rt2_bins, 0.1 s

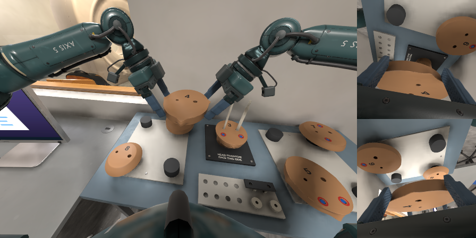R 428 -92 252, 7 56 -83, -99 11 -1, 96. L 439 46 252, -4 -42 -91, 100 -9 0, 95. Base. Head 0 40. Camera 114 0 459, 76 0 -64, 0 -100 0

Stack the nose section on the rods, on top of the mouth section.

0 122 110 130 128 129 129 36 122 111 130 124 129 129 36 128 128 128 128 128
